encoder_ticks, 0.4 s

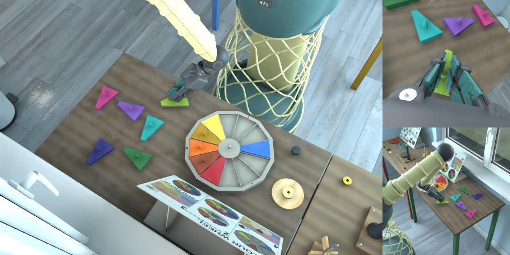R joints 121 11 33 133 61 76 165, 590 -152 855, 52 -47 -71, -67 -75 0, 13. Torso joints 638. Camera 1171 336 1977, -39 -28 -88, -53 85 -4
3422,2169,2421,3561,2746,2913,3922,13,638

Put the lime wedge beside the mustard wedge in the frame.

3500,2174,2452,3599,2748,2874,3834,0,638
